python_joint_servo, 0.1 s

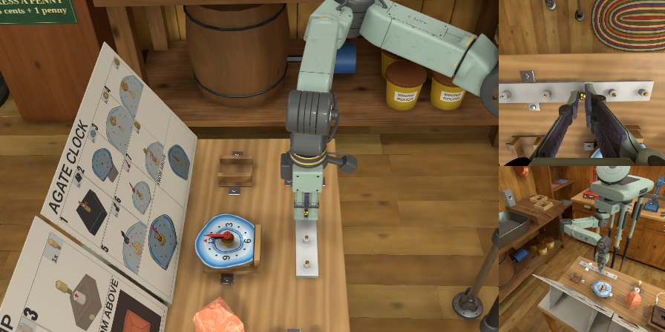R joints 14 100 -82 114 -78 94 -97, 543 307 37, 0 0 -100, -31 95 0, 10. Torso joints 619. Camera 347 964 899, 29 -62 -73, -93 -37 -5
arm.servo_j([0.246, 1.739, -1.424, 1.991, -1.355, 1.632, -1.695])
arm.gripper.move(0.010)
torso.move(0.619)

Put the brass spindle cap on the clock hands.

arm.gripper.move(0.006)
